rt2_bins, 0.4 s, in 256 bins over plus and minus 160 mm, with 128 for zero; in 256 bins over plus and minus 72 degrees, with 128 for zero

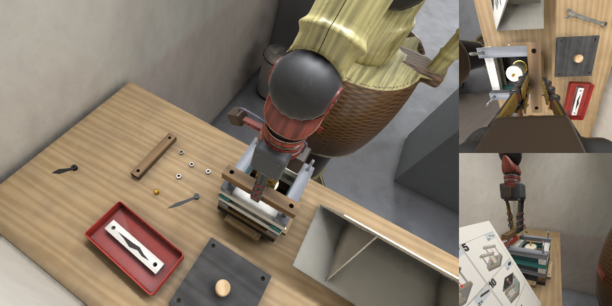R 556 6 205, -1 0 -100, 99 10 -1, 27. Base. Camera 813 66 695, -48 -27 -83, -60 80 8

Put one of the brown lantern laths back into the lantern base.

0 127 128 119 128 128 128 255 128 128 128
